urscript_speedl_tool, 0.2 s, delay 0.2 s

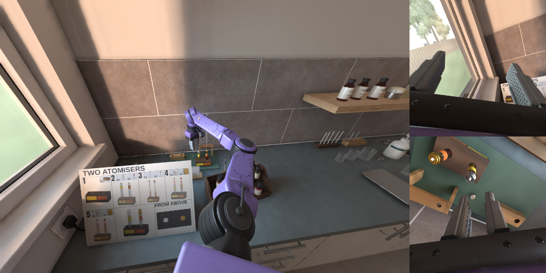R -64 511 678, 0 100 -1, -71 -1 -71, 24. L -321 54 -150, -29 -23 93, 78 50 37, 94. Base. Head -75 33. Camera 647, 0 54 84, 100 0 0

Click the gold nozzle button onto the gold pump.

speedl(in_tool([-0.026, 0.012, 0.154, 0.02, 0.01, -0.10]), a=5) # right
rq_move(189) # right
speedl(in_tool([0.000, 0.000, 0.000, 0.00, 0.00, 0.00]), a=5) # left
rq_move(0) # left
set_base([0.000, 0.000, 0.00])
set_head([0.00, 0.00])
